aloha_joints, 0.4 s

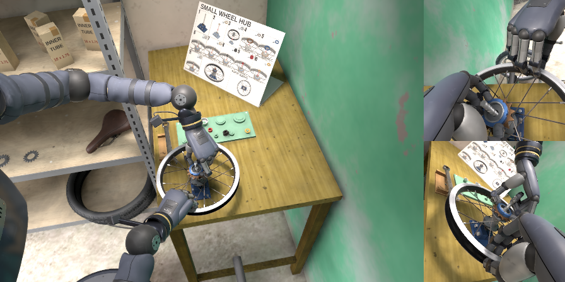R joints 26 12 -69 98 12 -42 19, 410 162 78, 19 28 -94, 51 79 34, 9, tips 15 33 124, 21 57 126, 5 58 125, -12 59 122, -28 54 109. L joints 26 51 -36 89 91 -66 -44, 475 260 96, -19 -12 -97, -49 87 -1, 23, tips 17 -20 107, 17 -71 108, 6 -44 64, -10 -41 57, -22 -41 52. Torso joints 778. Base. Camera 475 -289 897, 6 63 -77, 98 -17 -6
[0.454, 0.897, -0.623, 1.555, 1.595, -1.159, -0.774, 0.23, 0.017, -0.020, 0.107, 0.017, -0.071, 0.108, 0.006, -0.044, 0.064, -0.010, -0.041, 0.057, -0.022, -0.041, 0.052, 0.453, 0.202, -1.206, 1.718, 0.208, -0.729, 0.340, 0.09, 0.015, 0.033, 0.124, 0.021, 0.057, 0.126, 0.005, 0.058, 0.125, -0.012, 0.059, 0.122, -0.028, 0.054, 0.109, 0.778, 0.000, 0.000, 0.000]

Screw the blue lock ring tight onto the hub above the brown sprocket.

[0.760, 0.694, -0.824, 1.202, 1.645, -1.678, -1.478, 0.08, 0.017, -0.035, 0.102, 0.020, -0.053, 0.101, 0.006, -0.045, 0.063, -0.011, -0.042, 0.056, -0.022, -0.042, 0.051, 0.450, 0.201, -1.206, 1.714, 0.206, -0.727, 0.342, 0.00, 0.016, 0.054, 0.116, 0.020, 0.044, 0.120, 0.004, 0.052, 0.122, -0.012, 0.055, 0.120, -0.028, 0.054, 0.109, 0.779, 0.000, 0.000, 0.000]
